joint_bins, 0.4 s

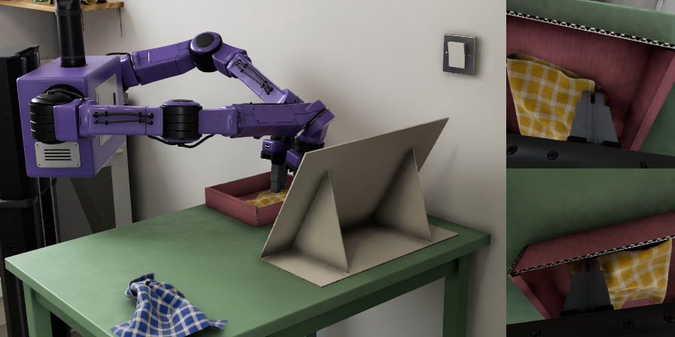R joints 89 6 81 41 -36 -109 -63, 609 -63 33, -21 12 -97, -74 -67 8, 2. L joints 107 9 56 69 -27 -77 19, 554 7 32, -12 -18 -98, 72 66 -21, 3. Torso joints 664. Base. Camera 690 -2007 685, -9 95 -28, 100 9 -3

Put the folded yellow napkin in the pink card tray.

128 129 128 130 127 131 128 0 128 128 128 128 128 128 128 16 128 128 128 128
